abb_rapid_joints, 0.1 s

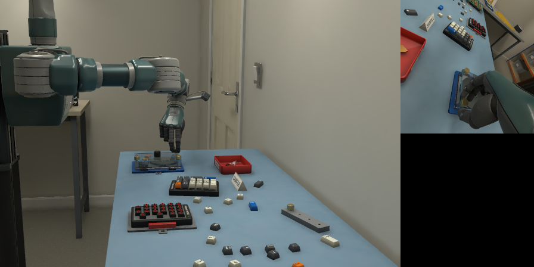R joints 89 -17 -103 63 -80 115 8, 442 156 906, 1 0 -100, -31 -95 -1, 21, tips 15 29 124, 24 64 125, 6 65 125, -10 40 66, -21 39 59. Torso joints 673. Base. Camera 297 -1285 1246, 15 97 -20, 99 -15 1
MoveAbsJ [89.2,-17.0,-102.8,62.9,-80.2,114.8,8.2], vmax, fine, tool0;
g_MoveTo 20.9;
Set_thumb [15.1,28.7,124.5];
Set_index [24.2,64.4,125.5];
Set_middle [6.2,64.9,125.1];
Set_ring [-10.2,40.2,65.8];
Set_little [-21.4,38.8,59.2];
Set_torso [673.3];
Set_base [0.0,0.0,0.0];

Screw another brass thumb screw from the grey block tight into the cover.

MoveAbsJ [92.6,-16.0,-105.9,73.8,-88.8,111.5,-9.1], vmax, fine, tool0;
Set_thumb [15.3,28.5,124.5];
Set_index [24.2,64.5,125.5];
Set_middle [6.2,65.0,125.0];
Set_ring [-10.3,39.8,65.9];
Set_little [-21.4,38.9,59.8];
Set_base [0.1,0.0,0.0];
